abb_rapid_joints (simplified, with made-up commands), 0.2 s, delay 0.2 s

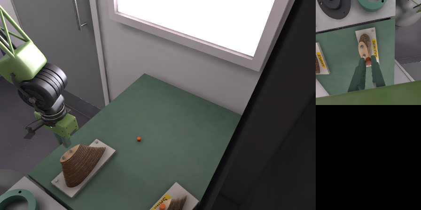R joints 16 22 129 0 30 108, 602 -152 191, 0 0 -100, -83 56 1, 15. Torso joints 605. Camera 816 -636 827, 11 71 -70, 99 -11 4
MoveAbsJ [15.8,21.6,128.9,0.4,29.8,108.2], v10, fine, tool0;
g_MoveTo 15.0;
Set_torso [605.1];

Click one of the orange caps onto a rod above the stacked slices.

MoveAbsJ [16.0,23.3,128.3,0.1,28.1,112.5], v40, fine, tool0;
g_MoveTo 8.5;
